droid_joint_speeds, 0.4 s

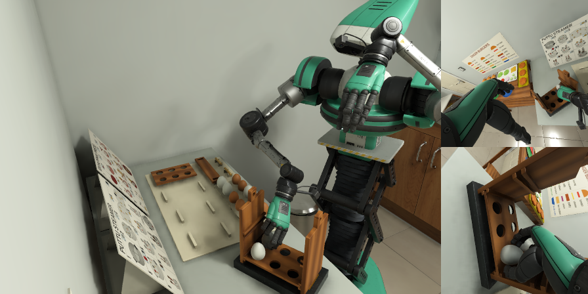R joints 58 28 -79 92 20 -64 25, 547 -51 86, 27 -38 -88, 78 63 -3, 49, tips 15 15 124, 24 79 125, 6 79 125, -10 40 63, -22 40 58. L joints 97 37 -51 107 69 -113 56, 457 125 512, 0 0 -100, -100 0 0, 96, tips 15 12 123, 21 -106 124, 4 -106 125, -13 -107 122, -28 -104 102. Torso joints 328. Base. Camera 1245 402 829, -66 -61 -44, -66 75 -4

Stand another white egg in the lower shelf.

[0.03, 0.03, 0.04, 0.07, 0.06, -0.05, -0.02, 0.48, 0.000, 0.000, 0.000, 0.000, 0.000, 0.000, 0.000, 0.000, 0.000, 0.000, 0.000, 0.004, 0.003, -0.005, 0.007, 0.00, 0.00, 0.00, 0.00, 0.00, 0.00, 0.00, 0.00, 0.000, 0.000, 0.000, 0.000, 0.000, 0.000, 0.000, 0.000, 0.000, 0.000, 0.000, 0.000, 0.000, 0.000, 0.000, 0.000, 0.000, 0.000, 0.000]
